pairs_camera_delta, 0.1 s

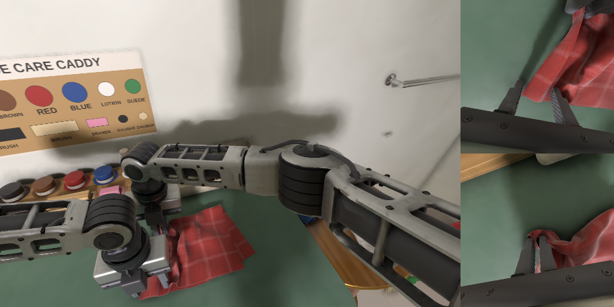R -167 182 534, -4 80 59, 97 -13 23, 9. L -158 259 439, 4 79 61, 97 -19 18, 47. Base. Head -10 37. Camera 1265, 0 -80 -60

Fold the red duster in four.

R: position x=+0 y=+0 z=+1 rotation rx=+0.0 ry=-0.1 rz=+0.0 grip=-4 | L: position x=+6 y=+4 z=+4 rotation rx=+0.0 ry=+0.6 rz=-0.8 grip=-3 | base forward=+0 left=+0 turn_left=+0.0
